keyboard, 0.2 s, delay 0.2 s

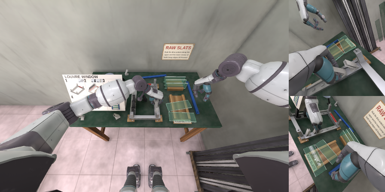R 374 522 367, 20 91 -37, -42 42 80, 24, tips 21 27 153, 23 88 155, 8 54 93. L 97 662 404, 7 100 1, -100 7 -2, 9, tips 22 -37 153, 24 -77 155, 9 -56 79. Base. Head 0 54. Camera 728, 0 81 58, 100 0 0

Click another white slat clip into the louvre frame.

L> a21 r27 s5 e2 j1 z4 thumb 0 4 0 index -1 -4 -1 middle 0 0 1
